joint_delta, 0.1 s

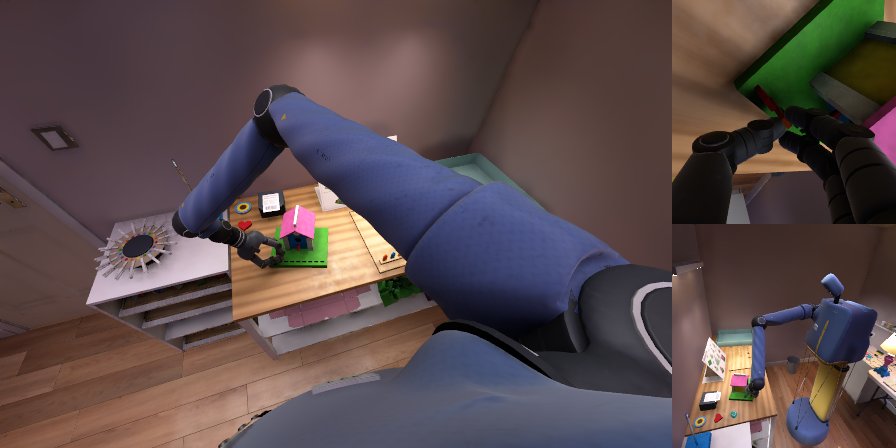R joints 89 -9 -135 76 -79 10 -122, 702 -9 72, -6 -55 -83, 45 -76 47, 0, tips 0 -9 176, 15 9 178, -15 5 176. Torso joints 856. Base. Head -22 50. Camera 130 -30 907, 59 -24 -77, -37 -93 0

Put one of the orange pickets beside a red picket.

R498499499498501498500500t500505498i500492497m500499500 B500500500
